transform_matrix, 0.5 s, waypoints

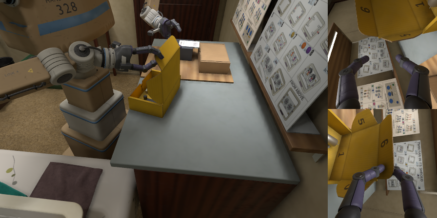R 453 -59 225, 64 73 -23, 32 2 95, 0, tips 0 -2 143, 0 14 148. L 427 187 206, 83 -55 -8, 2 18 -98, 64, tips 0 40 146, 0 -40 147. Base. Camera 727 -579 535, -32 67 -67, 90 44 1
right matrix: -0.697 0.318 0.643 0.453 0.683 0.019 0.730 -0.059 0.220 0.948 -0.230 0.225; gripper: 0.000; thumb: 0.000 -0.002 0.143; index: 0.000 0.014 0.148
left matrix: -0.555 0.019 0.832 0.427 -0.817 0.177 -0.549 0.187 -0.158 -0.984 -0.082 0.206; gripper: 0.064; thumb: 0.000 0.040 0.146; index: 0.000 -0.040 0.147
base: 0.000 0.000 0.000

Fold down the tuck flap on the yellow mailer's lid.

right matrix: -0.729 -0.045 0.683 0.451 0.684 -0.007 0.729 -0.059 -0.028 0.999 0.036 0.203; thumb: 0.000 0.000 0.142; index: 0.000 -0.012 0.136
left matrix: -0.554 0.019 0.832 0.428 -0.817 0.176 -0.549 0.188 -0.157 -0.984 -0.082 0.206; thumb: 0.000 0.041 0.146
